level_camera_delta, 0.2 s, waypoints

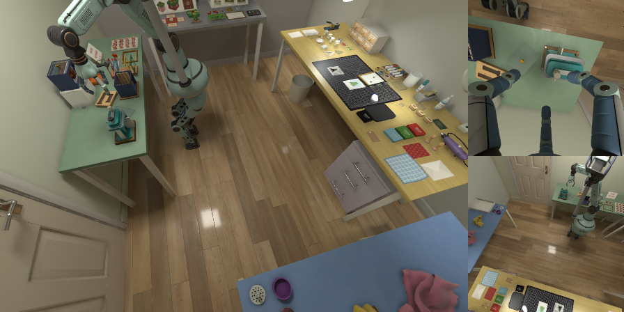R -675 656 788, 0 100 1, -9 1 -100, 83, tips 0 -54 147, 41 24 147, -41 24 147. Base. Camera 1760, 1 86 51, 100 -1 0

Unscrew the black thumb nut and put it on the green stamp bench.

R509511450499506500506t500500499i506503500m494503500 B500500500
